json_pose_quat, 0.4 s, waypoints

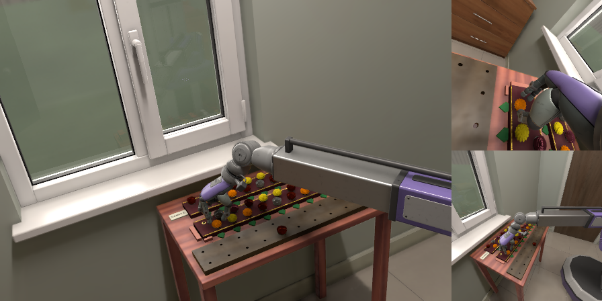R 622 630 49, 0 0 -100, 28 96 0, 26, tips 14 26 121, 25 67 123, 6 67 123, -7 29 64, -17 31 57. Camera -427 711 804, 88 -11 -46, -19 -97 -12
{"arm": {"position": [0.622, 0.630, 0.049], "rotation": [0.001, -0.142, -0.990, 0.000], "gripper": 0.026, "thumb": [0.014, 0.026, 0.121], "index": [0.025, 0.067, 0.123], "middle": [0.006, 0.067, 0.123], "ring": [-0.007, 0.029, 0.064], "little": [-0.017, 0.031, 0.057]}}

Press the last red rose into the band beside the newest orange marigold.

{"arm": {"position": [0.596, 0.583, 0.066], "rotation": [0.001, -0.183, -0.983, 0.001], "gripper": 0.046, "thumb": [0.015, 0.017, 0.122], "index": [0.024, 0.077, 0.123], "middle": [0.006, 0.078, 0.123], "ring": [-0.009, 0.030, 0.076], "little": [-0.018, 0.032, 0.066]}}
